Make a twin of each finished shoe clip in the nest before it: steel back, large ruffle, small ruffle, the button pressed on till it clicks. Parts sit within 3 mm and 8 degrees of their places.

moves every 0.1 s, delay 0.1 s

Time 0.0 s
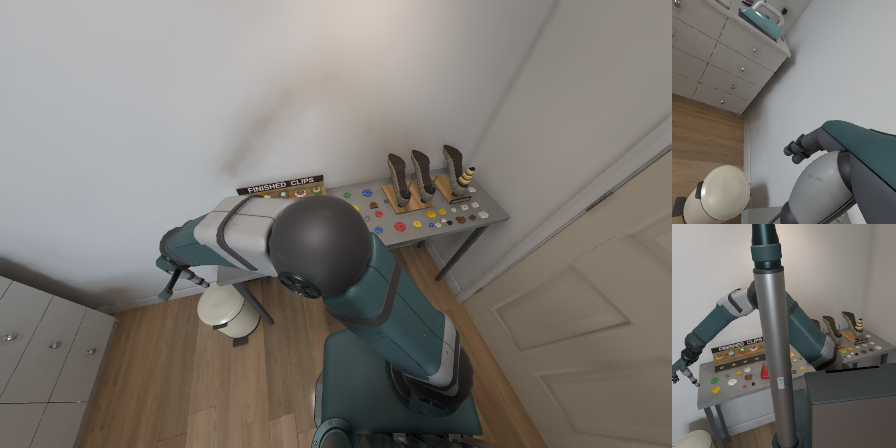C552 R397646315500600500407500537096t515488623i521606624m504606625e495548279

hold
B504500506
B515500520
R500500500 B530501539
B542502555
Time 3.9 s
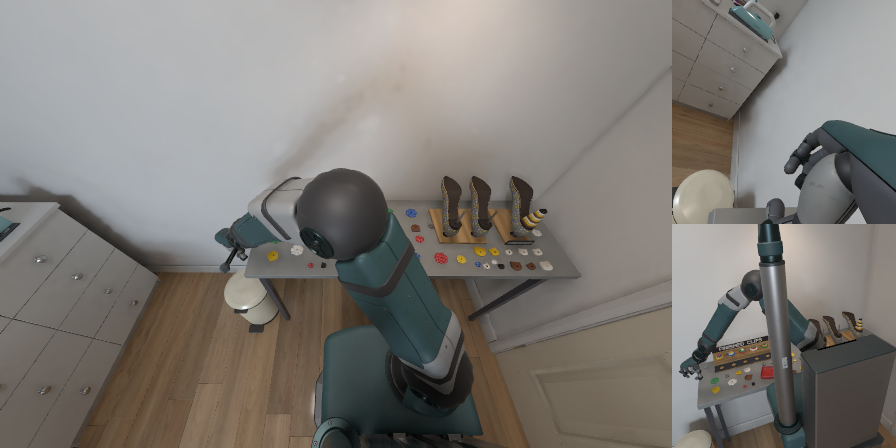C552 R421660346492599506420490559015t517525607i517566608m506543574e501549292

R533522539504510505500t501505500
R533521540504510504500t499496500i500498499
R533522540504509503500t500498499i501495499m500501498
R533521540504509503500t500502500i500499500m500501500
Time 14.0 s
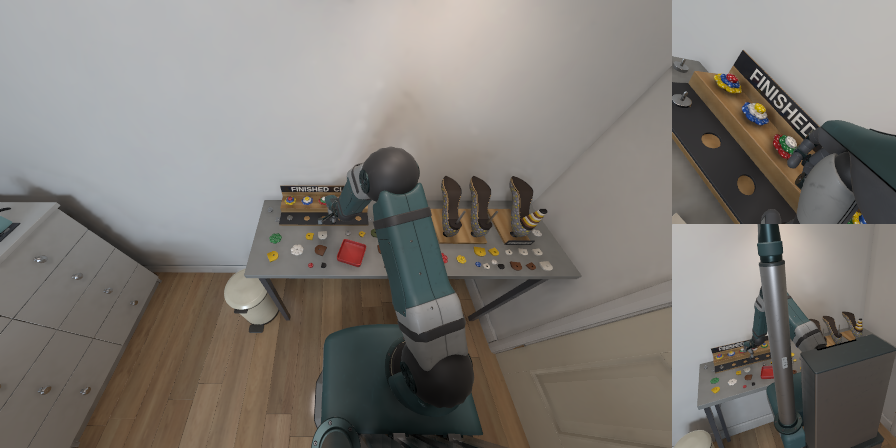C552 R498686406490598515481483597033t515513609i515581610m507544574e525564326

R558500494494514502500
R559500494494515502500
R559500494494515502500
R559500494495515502500
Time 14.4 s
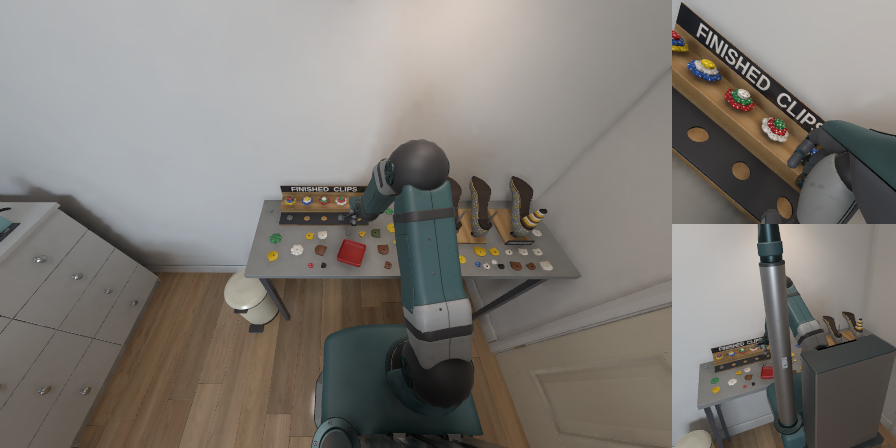C552 R519686403489599510499490599033t515513609i515581610m507544574e533562325

R559500493495515502500
R559500494496515502500
R559502493496515502500
R558504493497514502500
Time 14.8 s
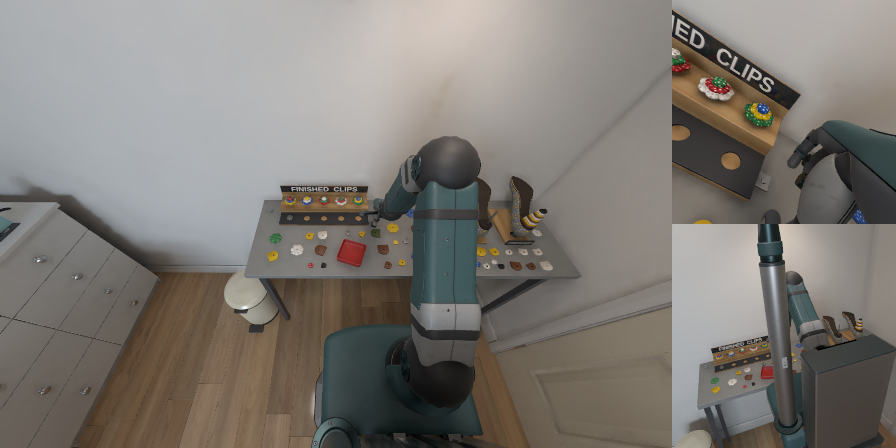C552 R542686400487599506521497598033t515513609i515581610m507544574e543559324

R554509494498512501500
R546513495499510500500
R533515496499507500500
R520513498
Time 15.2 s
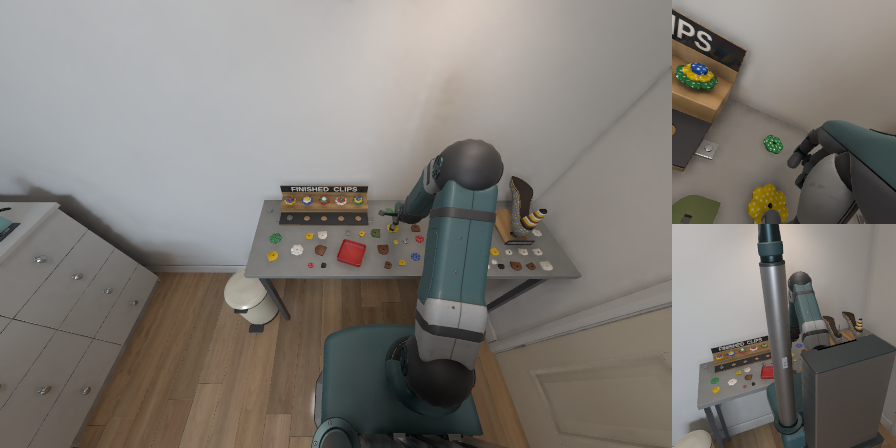C552 R561690398486599506536500593033t515513609i515581610m507544574e553561324

R510508499
R504503500
hold
hold
R498505500
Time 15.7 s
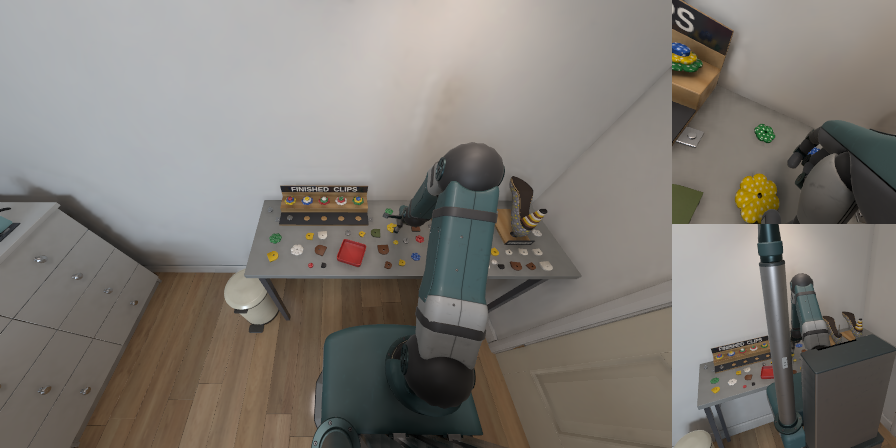C552 R565693398487599505538500592033t515513609i515581610m507544574e556564326

R496510500
R494516501500499500500
R495518501
R497517500
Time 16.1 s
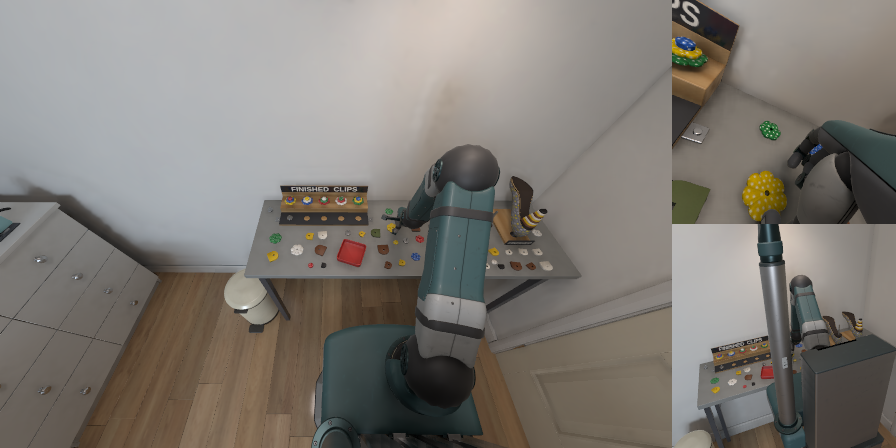C552 R563698398486599505537500593033t515513609i515581610m507544574e556568329

R499511500
hold
R500501500
hold
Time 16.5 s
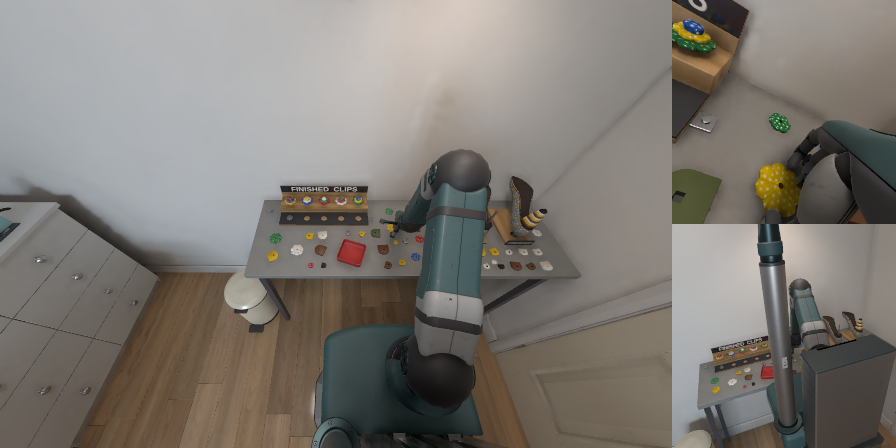C552 R563701398486599505537500593034t515513609i515581610m507544574e556570331

hold
R500503500t501505497i501495497
R500505500
Rt501505498i501495498
Rt500500501i500499501
R500502500t499502501i500497500m500500498
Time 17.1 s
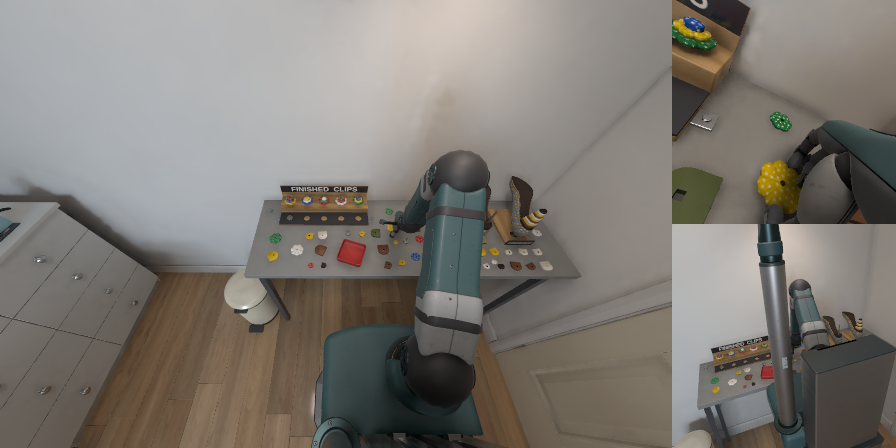C552 R563702398486599505537500593029t516517607i516578608m507544574e556571331

Rm500500497
Rt500504499i501495498m500500497
Rm500500497
Rm500500497
hold
Rm500500498
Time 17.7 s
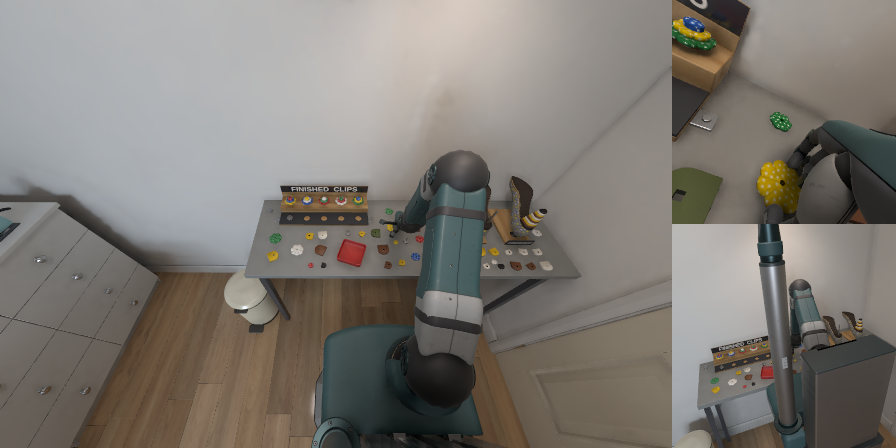C552 R563702398486599505537500593029t516517607i516578607m507544568e556571331

Rm500500498
Rm500500497
Rt499503500i500496500
Ri500497500m500500499
R500501500t499502500
R500498500t500502500m500500501
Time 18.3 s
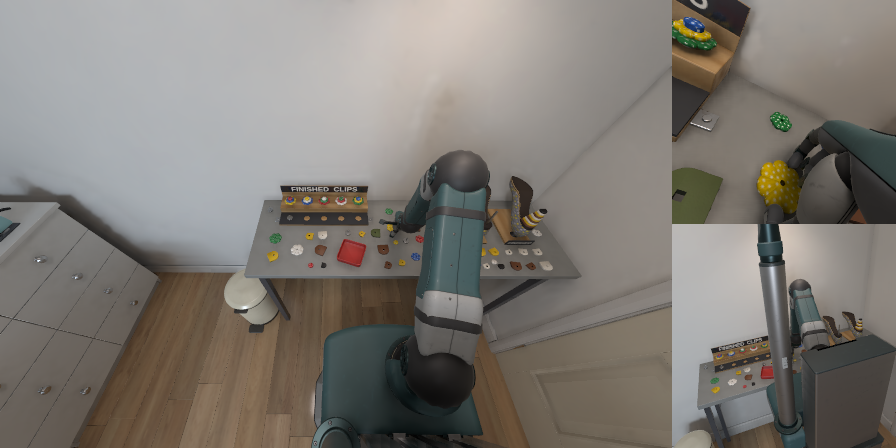C552 R563702398486599505537500593029t516517607i516578608m507544566e556570331

R499492500
R497481500501499500500m500500501
R492472501m500500501
R480466502502497500500
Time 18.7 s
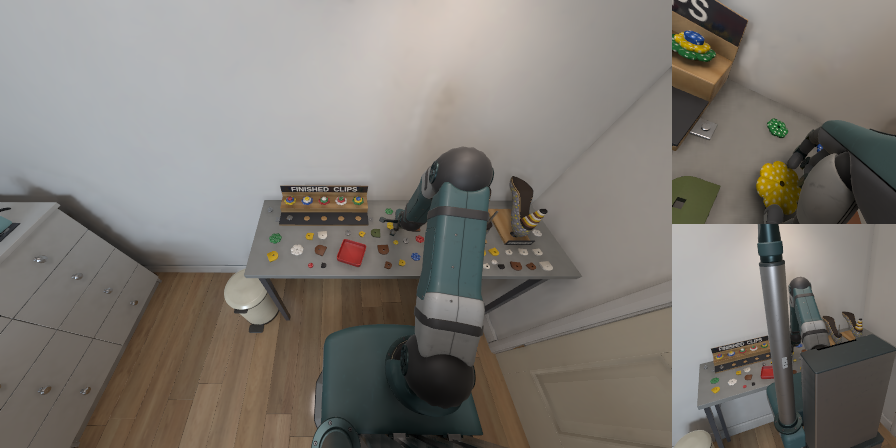C552 R561695398486599506536499593029t516517607i516578608m507544567e555565328

R467466503504494500500m500500501
R455475504505492500500
R447486505506491501500
R443495506507491502500
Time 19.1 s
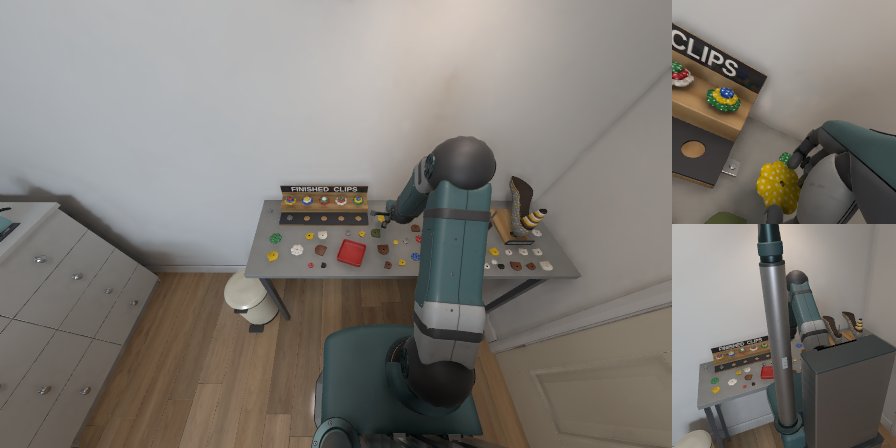C552 R545685400485598511527493596029t516517607i516578608m507544568e546559323

R441499507507491503500
R441500506508491503500
R440500506508490503500
R440501505508491504500
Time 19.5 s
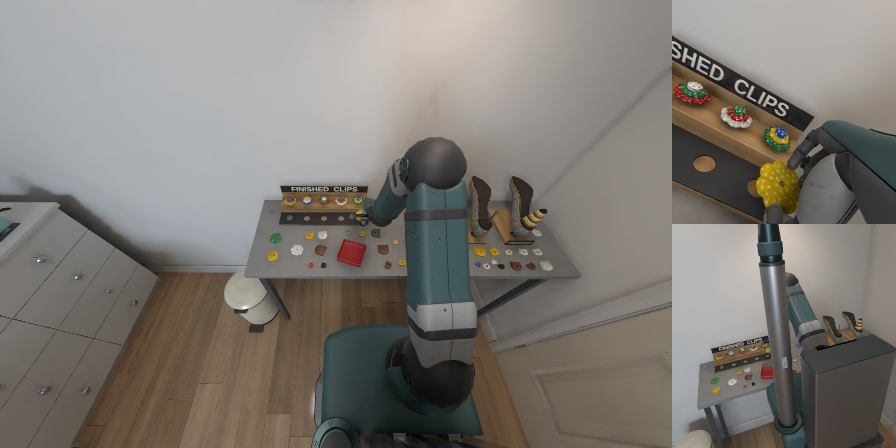C552 R521684403480596519514483598029t516517607i516578608m507544568e536561325

R441500506508491505500
R441501505508491505500
R441500505508492505500
R441501505507492505500
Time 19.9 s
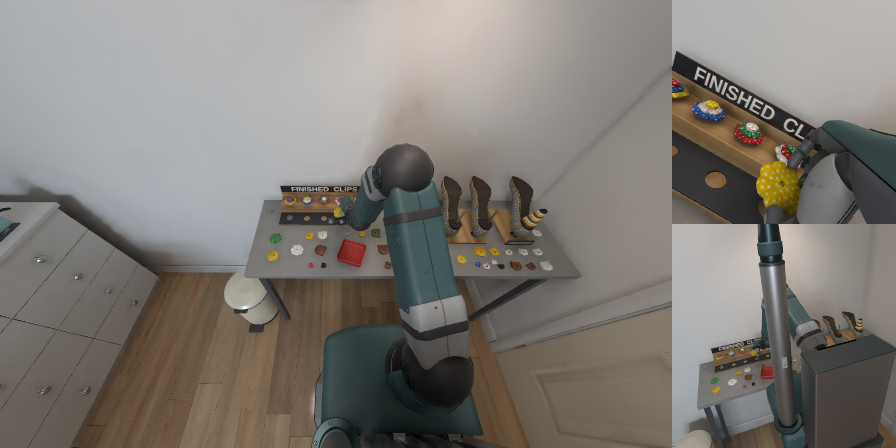C552 R497685406471592527504473596029t516517607i516578608m507544568e525566327

R442500506507492505500
R442500505506492505500
R442500505506492505500
R442501505505492505500
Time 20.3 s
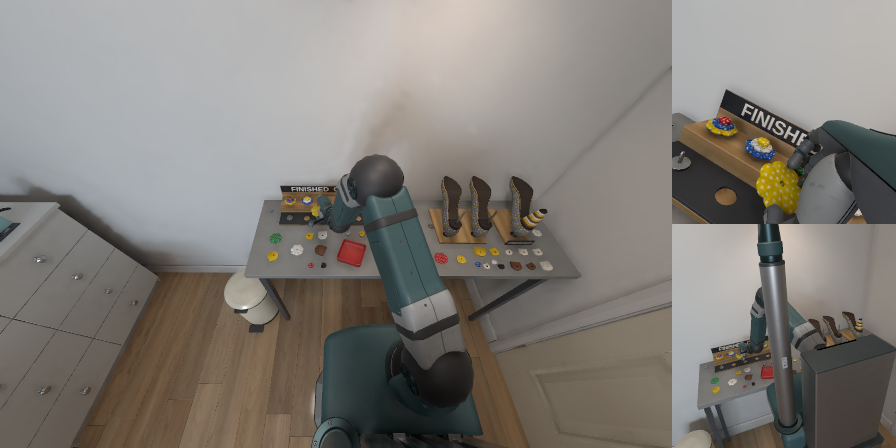C552 R474684408462587531495465593029t516517607i516578608m507544568e515572328

R443503505504492504500
R447507505502493503500
R455511504501494501500
R469514502500496500500
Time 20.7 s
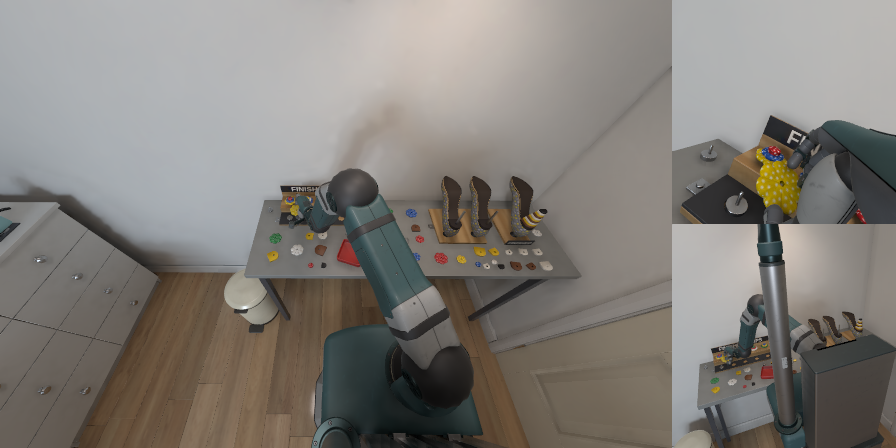C552 R452687411456585530487461591029t516517607i516578608m507544568e505581328

R482513501500497500500
R492508500
hold
hold
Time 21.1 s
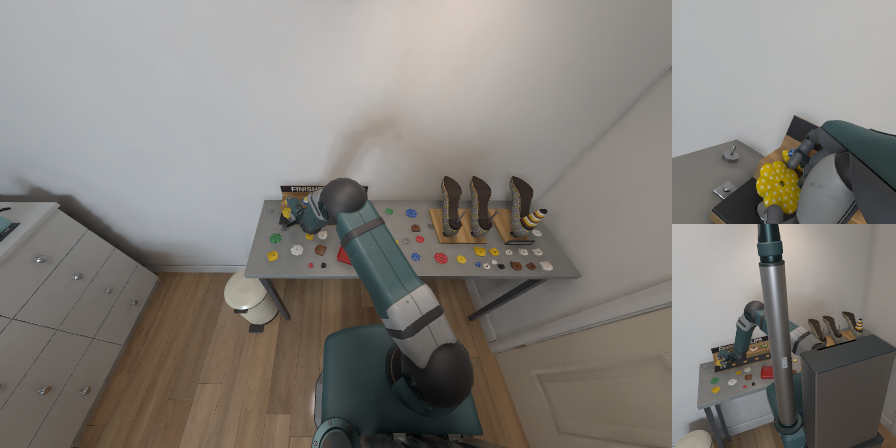C552 R447691411455585529485461591029t516517607i516578608m507544568e503585329

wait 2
R501504499
R501508499
R501509499
R500506500501500501500
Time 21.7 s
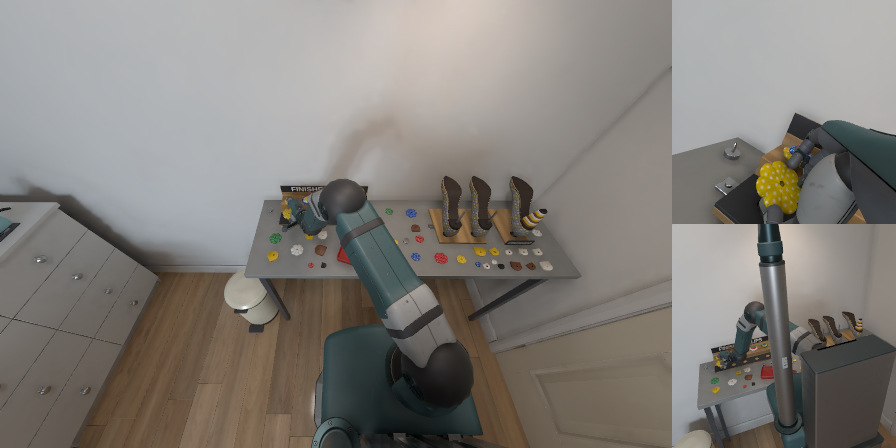C552 R447692411455585528485461591029t516517607i516578608m507544568e502586329

R500505500
R500505501500500500500
R500503501
R500501500
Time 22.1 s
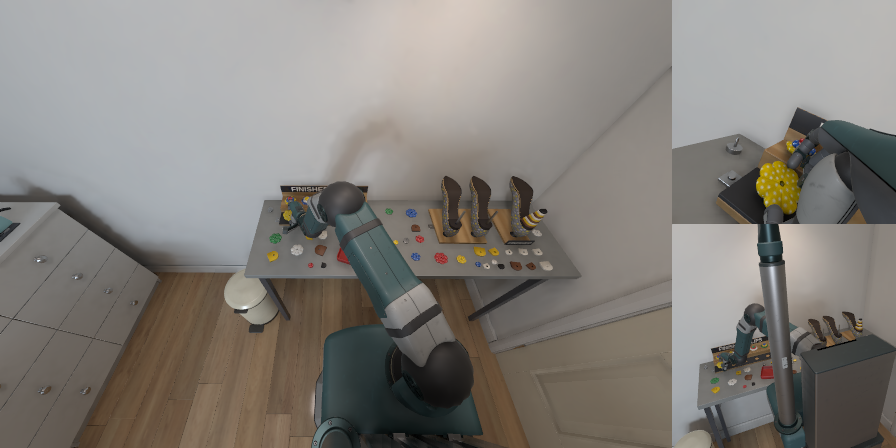C552 R447695411455584529485461591029t516517607i516578608m507544568e502589330

hold
hold
Ri500498499
Rt500501500i500499500
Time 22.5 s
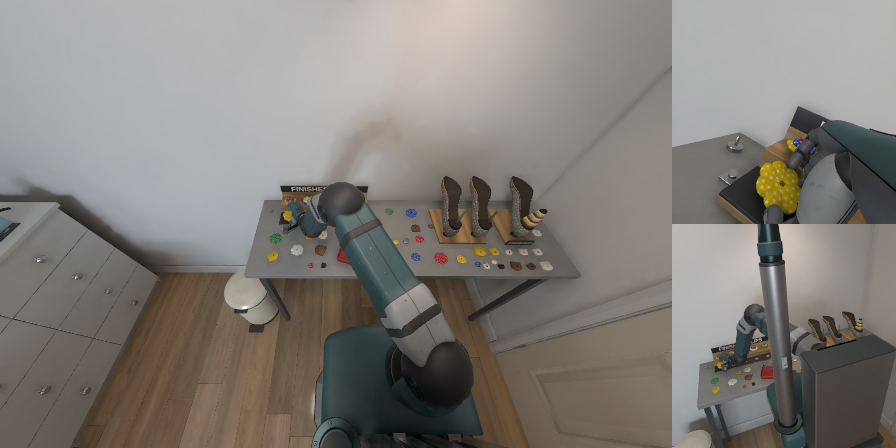C552 R447695411455584529485461591029t516517607i516578608m507544568e502589330

Rt500499500i500501500
Rt499497502i499503504
Rt499495504i499504506
Rt499493508i500504508m500500503
Rt499494506i500503504m500500505
Rt498494504m500500505
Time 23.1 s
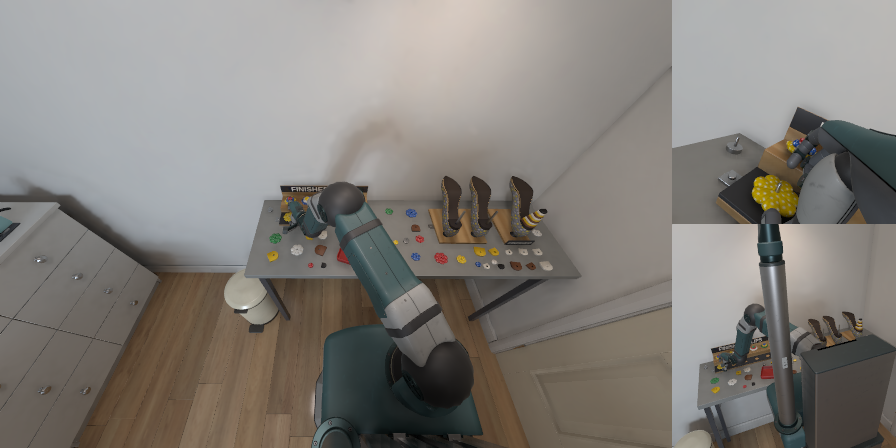C552 R447694411455584529485460591033t515514612i515581615m507544569e502588330

Rt498494502m500500504
R500504500t498493502
R500503500i500502500
R500502499t500492501i500502500
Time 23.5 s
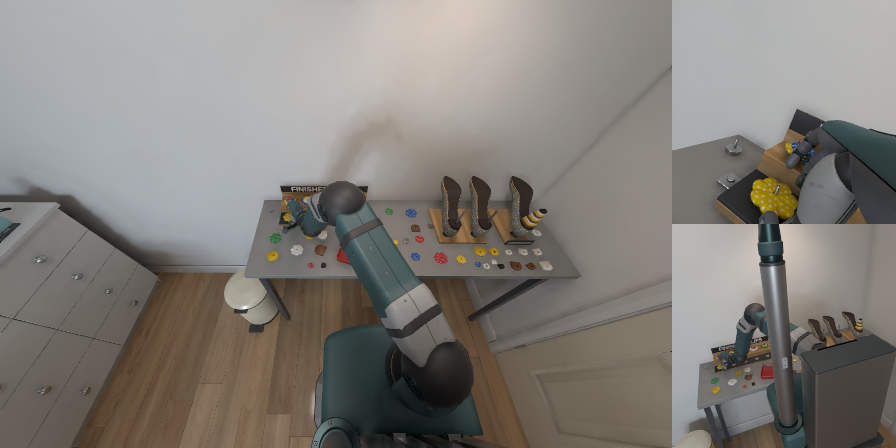C552 R447694411455584529485461591035t514513615i515583615m507544574e502588330

R501501498t500492500
R502495498t500492500
R505489498t500493500i500499500
R515483495500502500500t500498500
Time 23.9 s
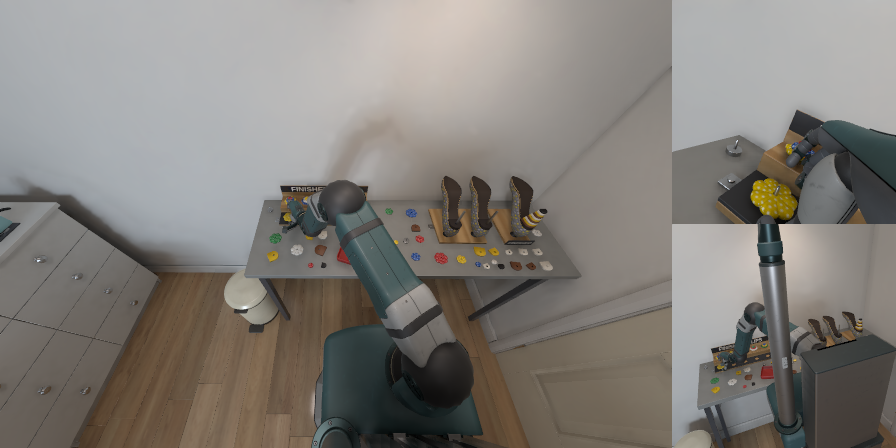C552 R447693410455585529485461591041t515508615i515584615m507544574e502586329

R528480490500503500500t501503499
R540484485500505500500t500505499
R547491483499506499500
R550497482498506498500
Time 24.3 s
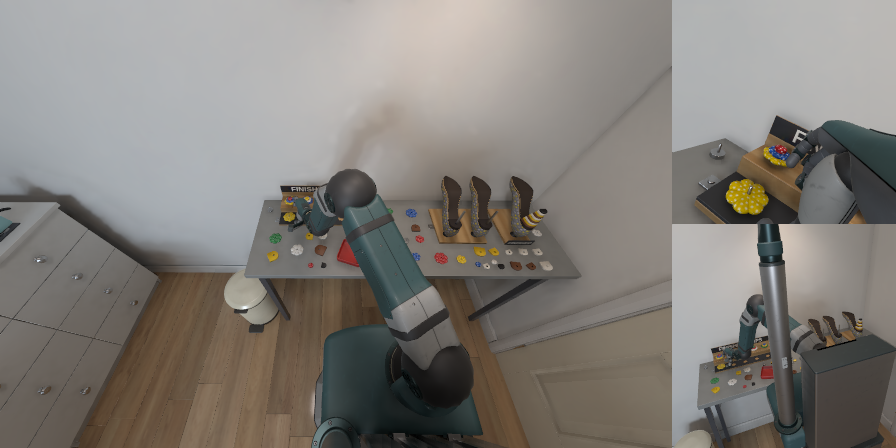C552 R460685406456584531489461591039t515509614i515583615m507544574e509575327

R552500482497507497500
R552501481496507497500
R553500481495507497500
R553500481494508496500
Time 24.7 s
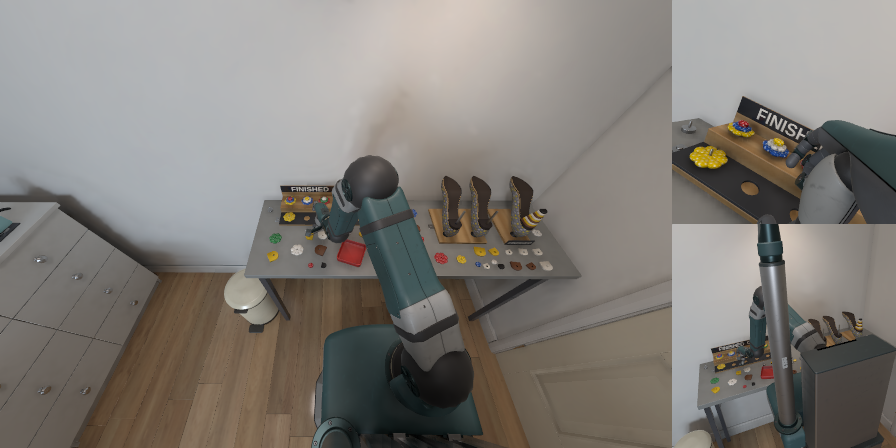C552 R478685399461587531496464593038t515510614i515583615m507544574e516569326

R553500482494508496500
R553500482494508496500
R553500482493509497500
R553500482493509497500
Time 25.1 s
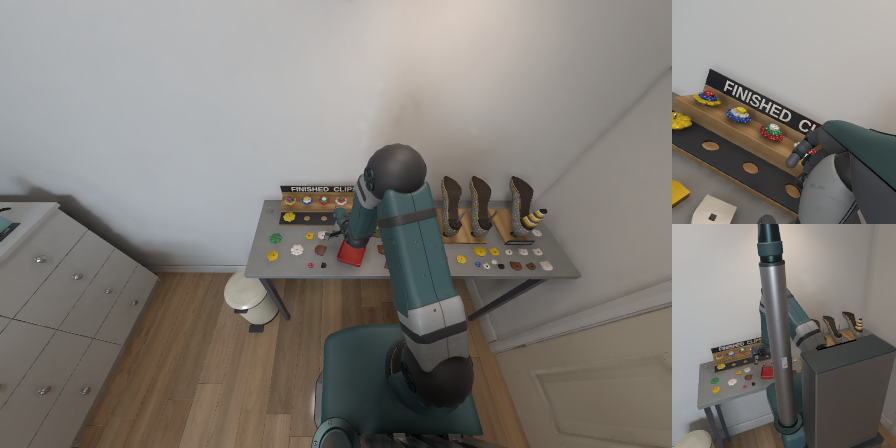C552 R502685390470591528506473596038t515510614i515583615m507544574e528561323

R553501482493509497500
R554501481492510497500
R554500482492510497500
R554500482492511498500
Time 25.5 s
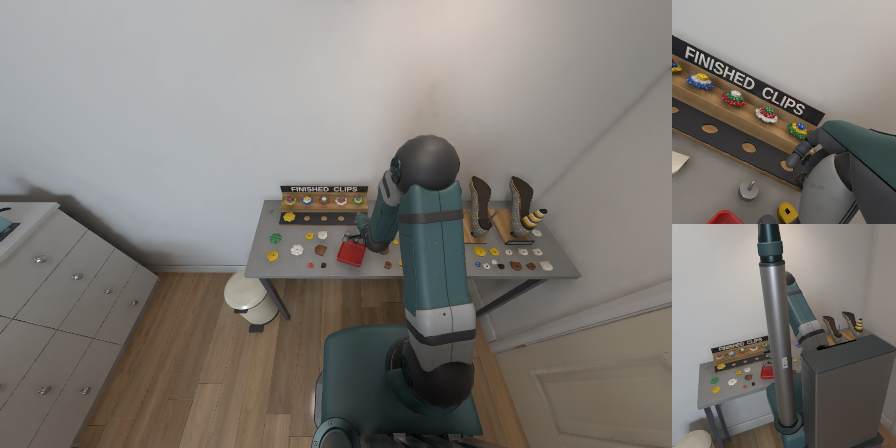C552 R524685382476595522519483597038t515510614i515583615m507544574e538555320

R554500482493511498500
R554500482493512498500
R554500481493512499500
R554500481494513499500
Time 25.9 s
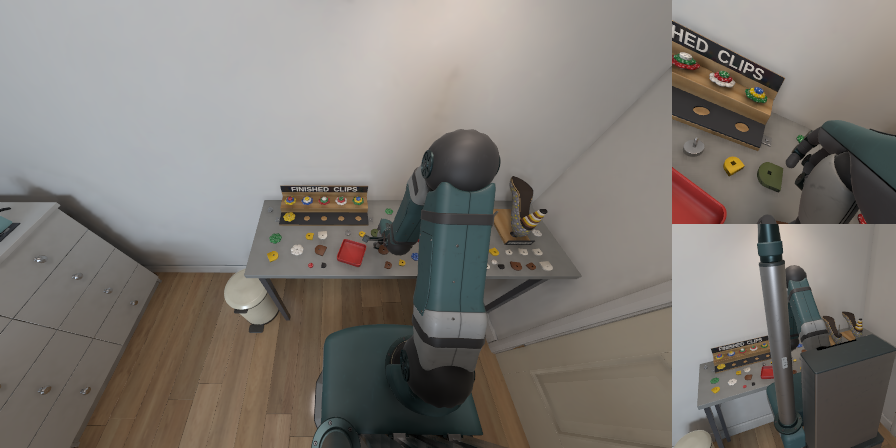C552 R545686374481597515534492594038t515510614i515583615m507544574e548552316

R554500481495513499500
R555502481495513500500
R554505481495514500500
R549510483497513500500
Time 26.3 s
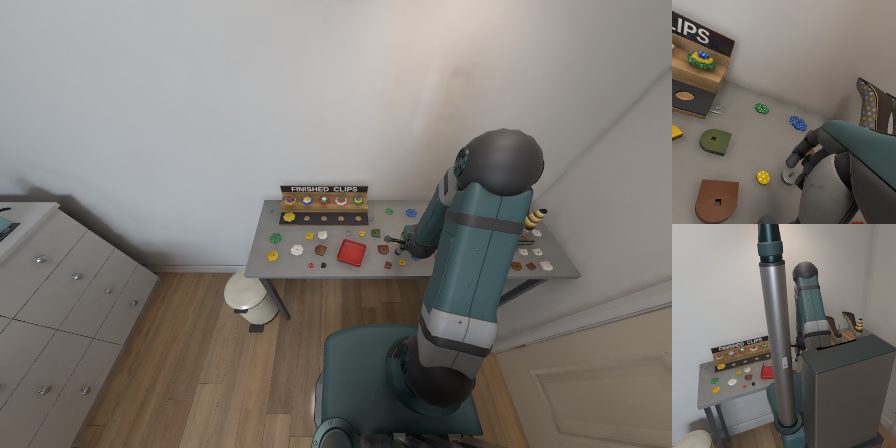C552 R566686366484598511551499586038t515510614i515583615m507544574e559550312

R541515486499511499500
R529517490500507499500
R518515494500504499500
R509509497
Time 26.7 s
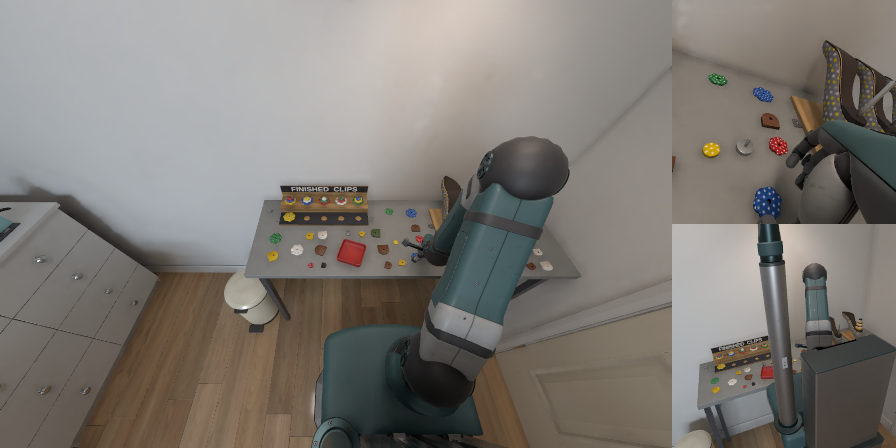C552 R580692361485598512562500579038t515510614i515583615m507544574e567555315

R504504498500501500500
hold
hold
R499505501501501501500t500503497i500496494
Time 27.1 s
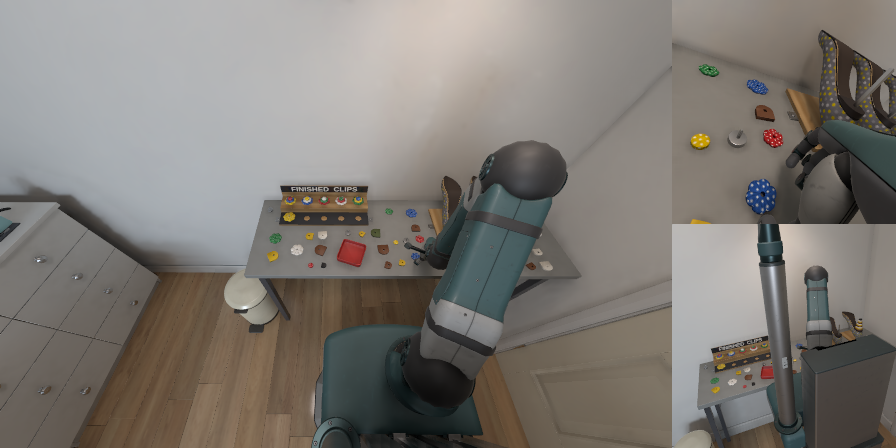C552 R582694361485598512563500578038t515510614i515583615m507544574e568556315

R497510502502503502500t501505493i501495493
R496516503502504503500i501496493
R497519503502504503500t501504495i501496497
R498517502502502502500t500501499i499500500
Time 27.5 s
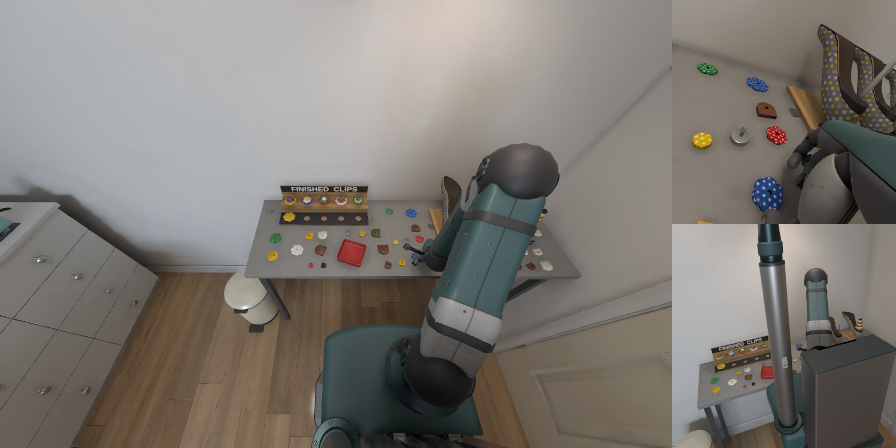C552 R581698362483597515566500575031t516515608i516578608m507544574e569561320

R499511501t500503499i500498499m500500499
R500505500t500501500i500499500m499500500
R500502500500500500500t500503500i500496499
Rt500501500i500499500m500500501
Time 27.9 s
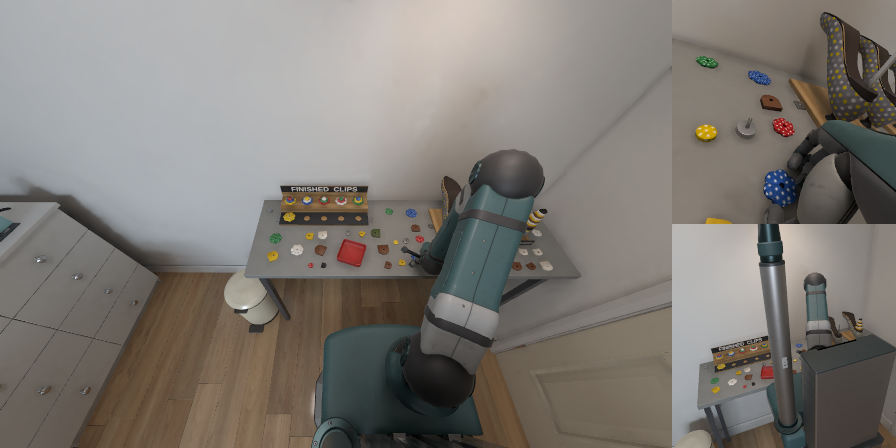C552 R580702362482597516567500575027t516517606i516576607m506544574e570564322

hold
Rt501505500i501495501
Ri501495500
hold
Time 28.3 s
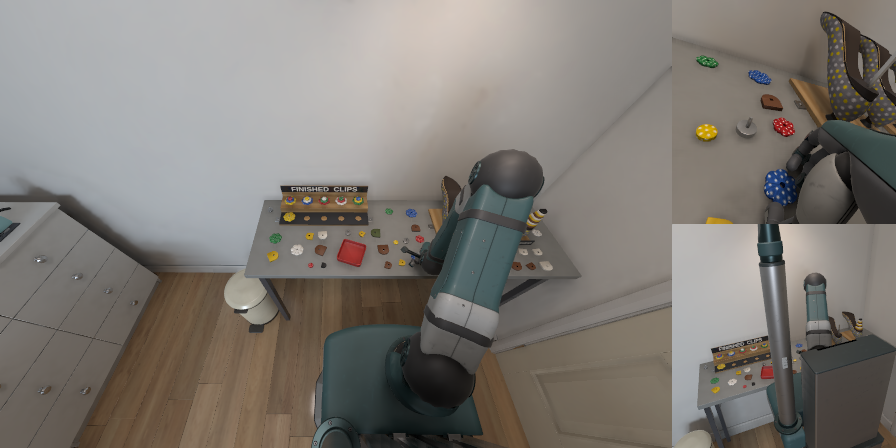C552 R580702362482597516567500575022t517520606i517571608m506544574e570564322

Rt500503500i500495500
Ri500495500
Rt499498500i499500500
Rt499500500i500499499m500500499
Rt499502500i500498499m500500497
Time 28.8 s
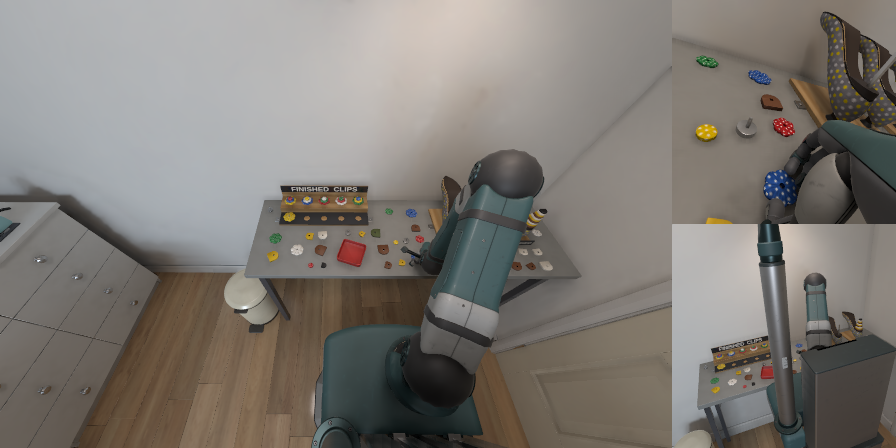C552 R580702362482597516567500575021t517521606i517569608m506544574e570564322

hold
Rt500504499i501496499m500500497
Rt500503499m500500497
Ri501495499m500500497
Rm500500497
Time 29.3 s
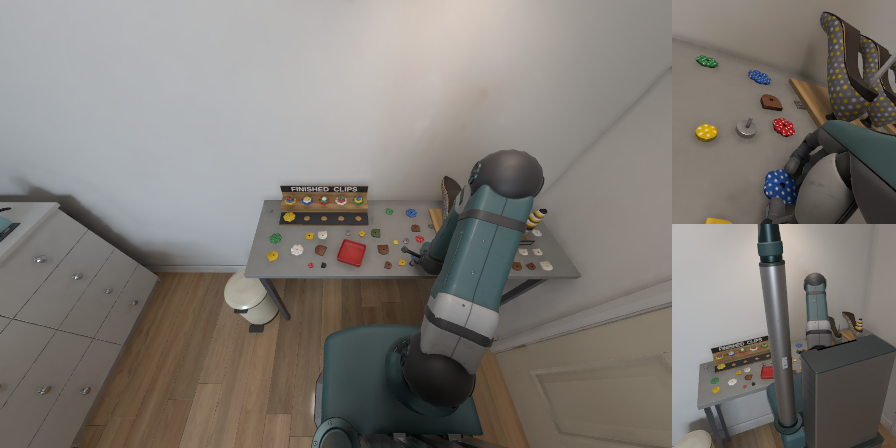C552 R580702362482597516567500575019t517523606i517569608m506544570e570564322

R500500500m500500497
R500496500
R500491500m500500497
R497481501500499500500t499501499i500496498m500500499
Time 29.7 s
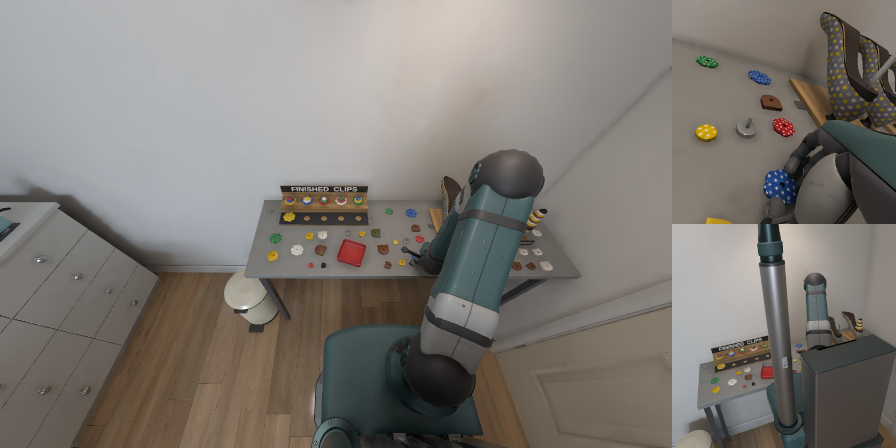C552 R580701362482597516567500575018t517523607i517569608m506544567e569563321

R493473502500498500500
R482466506500493499500m500500502
R471465511499488497500i501496499
R460474515499484496500
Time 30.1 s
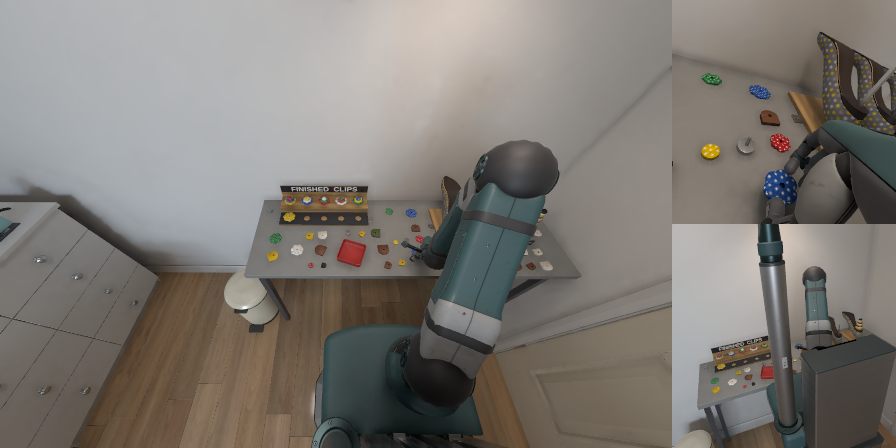C552 R575690364482597515562499579019t517523607i517569608m506544567e562552313

R453485517500482496500
R450494518500481496500
R450498518500481496500
R451500518501481496500t500502499
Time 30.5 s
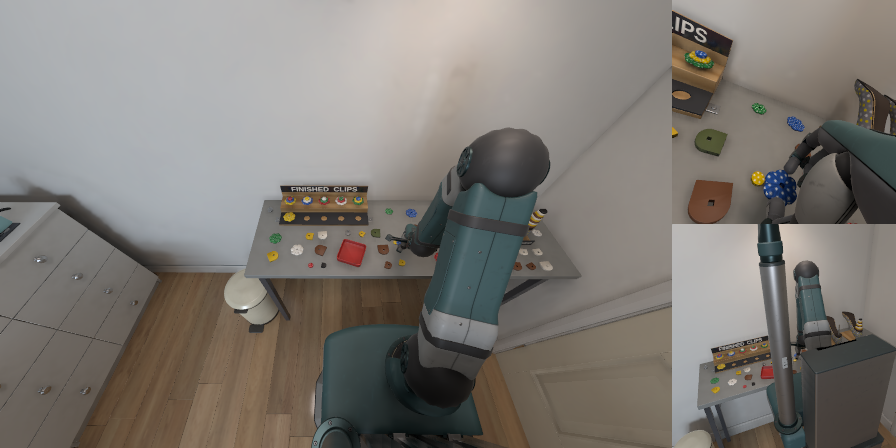C552 R558684370485598510540496592019t517523607i517569608m506544567e551549313

R450500518501482495500i500495498m500500499
R450500518502482495500m500501498
R450500517502482495500
R450500517502482495500i501495498m500500498
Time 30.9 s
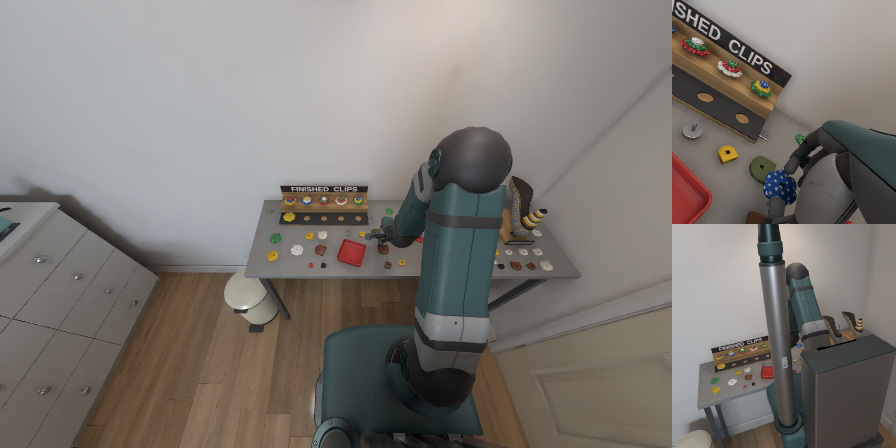C552 R539684377490599509514493599019t517523607i517569608m506544566e542551315

R449500518503481495500m500500499
R448500517504481494500
R447500517504482494500
R446500518504483495500
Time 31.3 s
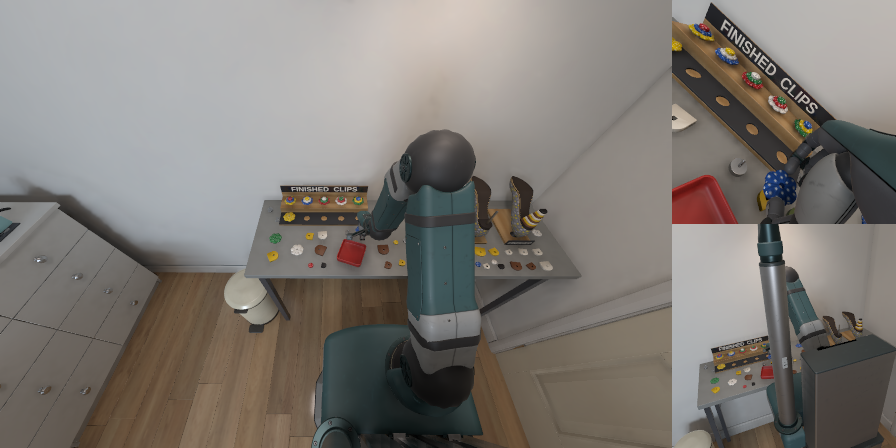C552 R519684385496599511487489598019t517523607i517569608m506544565e532554318

R445500518505483495500
R444500519505483495500
R444500519505484495500
R444500518506485496500
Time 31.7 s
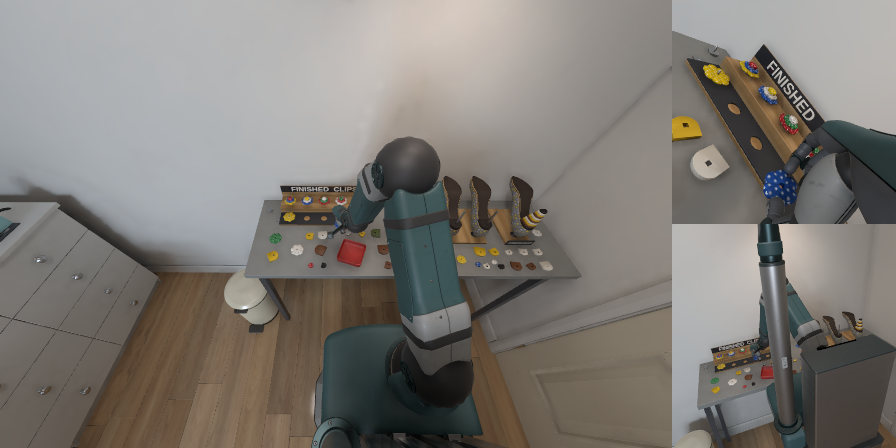C552 R497684393501599517462485591019t517523607i517569608m506545565e522559320

R444500518506485496500
R444500518505486496500
R444500519505488497500
R445501519504489498500
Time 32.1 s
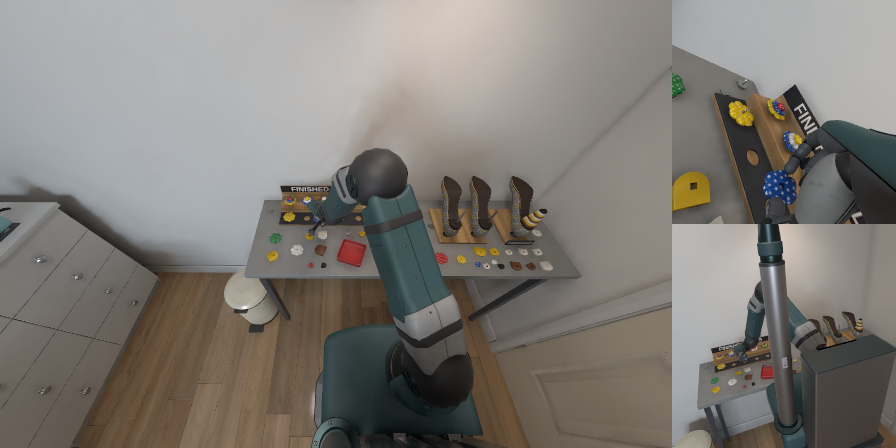C552 R474684401503597524443482580019t517523607i517569608m506545565e512566322

R446503518504491499500
R451508516502493500500
R458513514501495500500
R471515509500497500500
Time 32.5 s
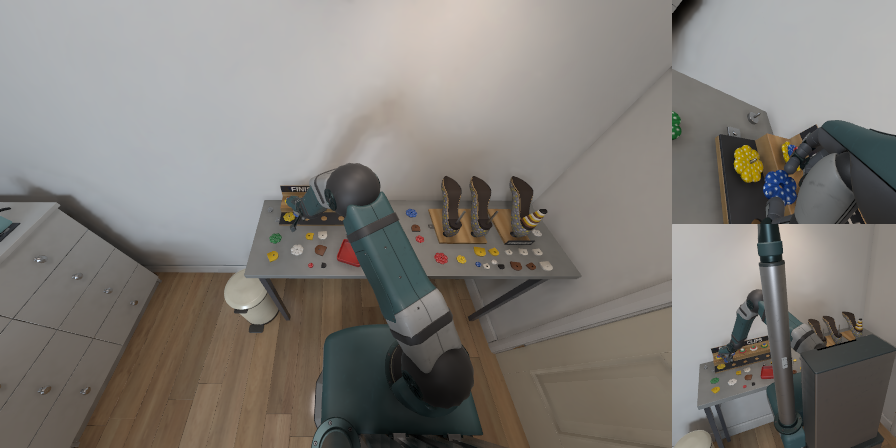C552 R454686409502596528433480572019t517523607i517569608m506545565e504577325

R483514505501498501500
R493508502
Rt499501499i500496498m500500501
R500500500500500500500m500500502
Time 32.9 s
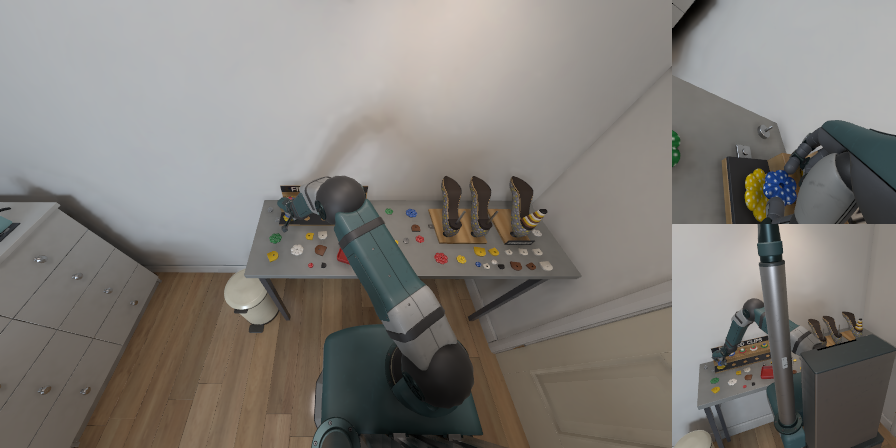C552 R447691411501596529432479570019t517523607i517569608m506545565e501582326

hold
Rm500499502
R500501500
R500504500
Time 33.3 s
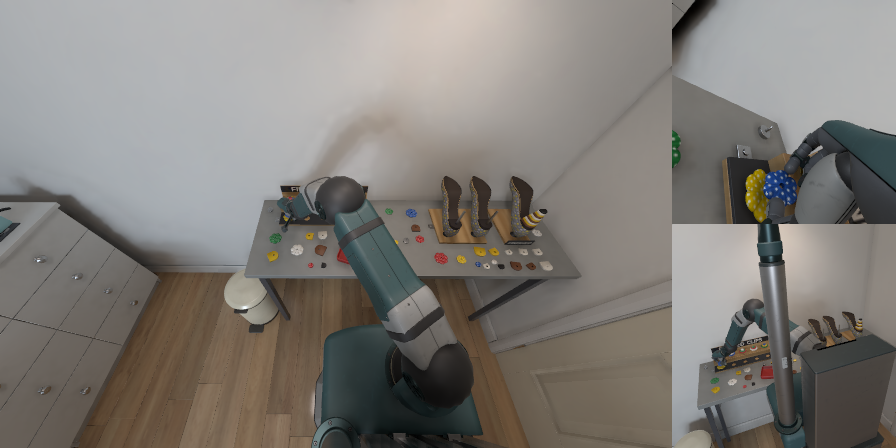C552 R447691411501596529432480570019t517522607i517569608m506544567e501582326

R500508500
R500509501
R500507501
hold
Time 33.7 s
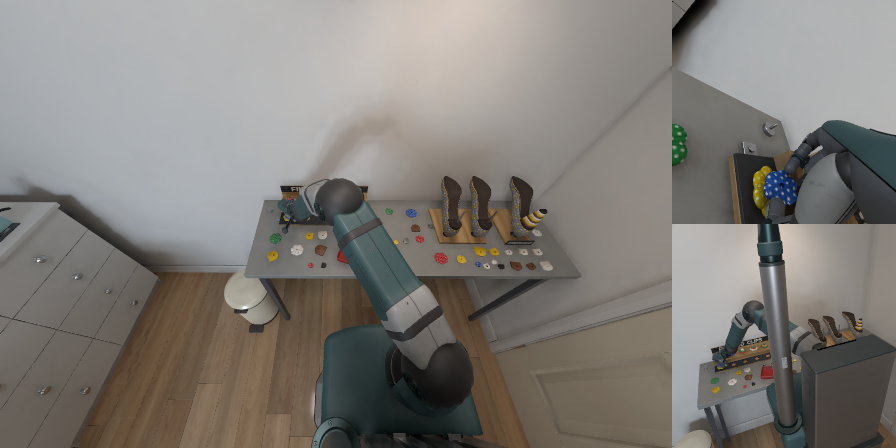C552 R447694411501596529432480570019t517522607i517569608m506543568e501584327

hold
hold
Rt500501500i501498500
Rt500500501i500499500
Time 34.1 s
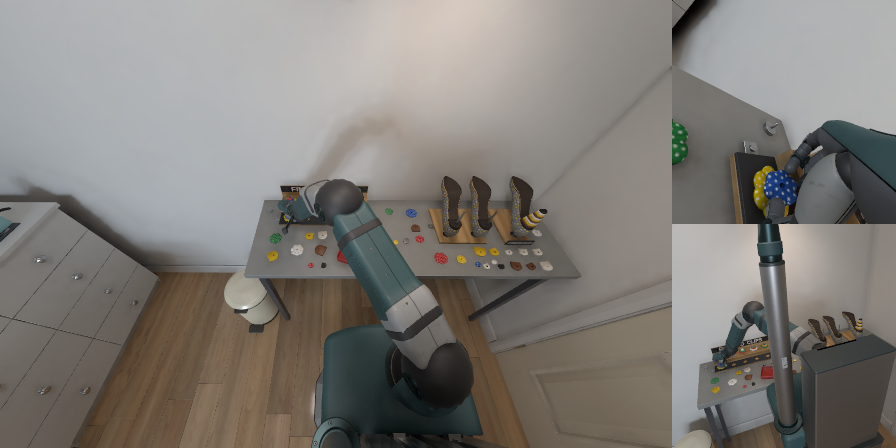C552 R447694411501596529432480570019t517523607i517569608m506543568e501584327

Rt500498500i500502500
Rt498495500i499504499
Rt498495500i500504499
Rt500498500i500504500m500500501
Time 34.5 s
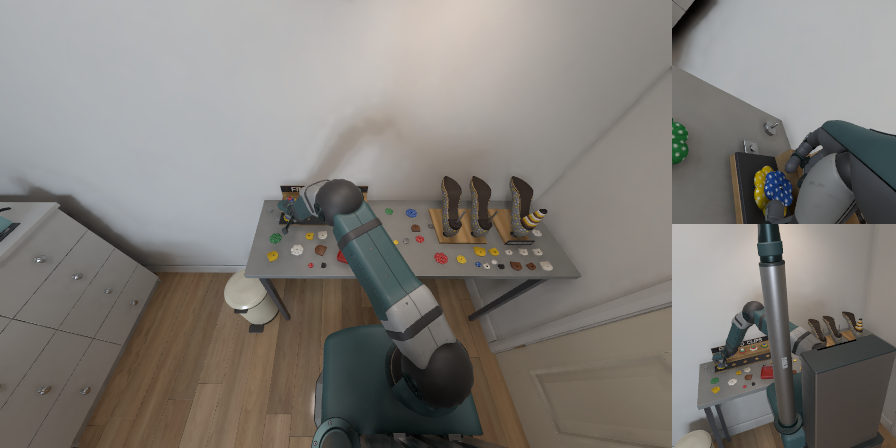C552 R447694411501596529432480570024t516519607i517572607m506543568e501584327

Ri500503500m500500504
Rm500500505
Rm500500505
hold
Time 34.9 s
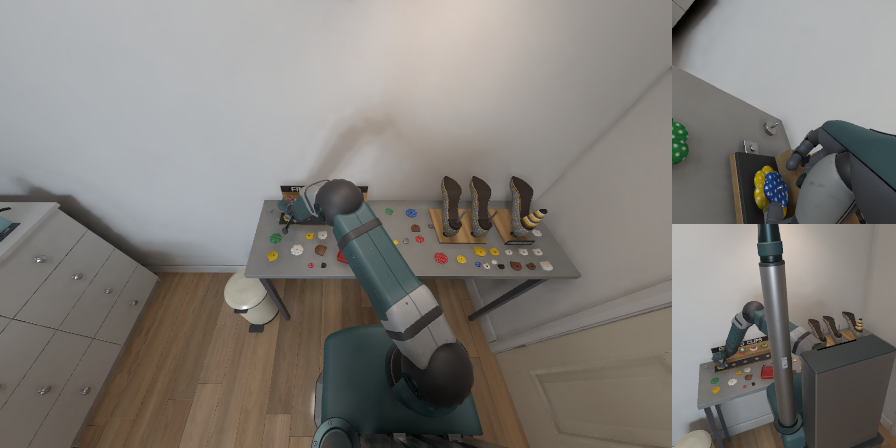C552 R447694411501596529432480570026t517518607i517575607m506543572e501584327

R501499500
R501498500m500500501
R501494498
R502490496
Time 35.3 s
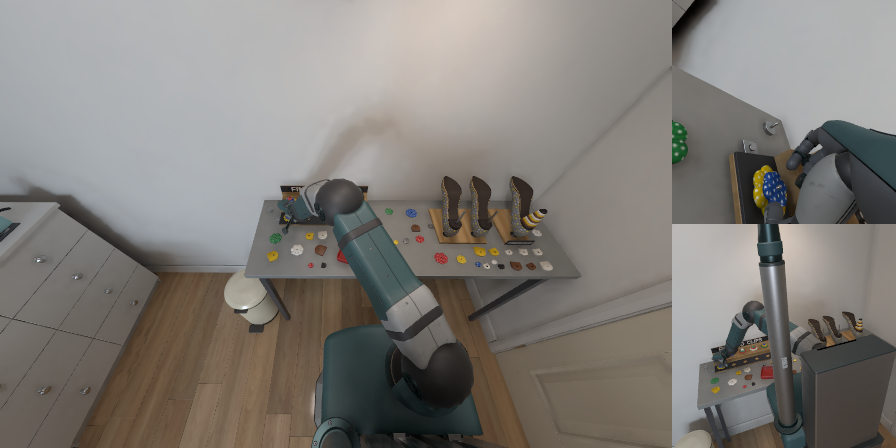C552 R447694411501596529432480570026t517519607i517575607m506543574e501583327

R506487488
R512487477499501500500
R518488467497502501500
R522492459495503501500
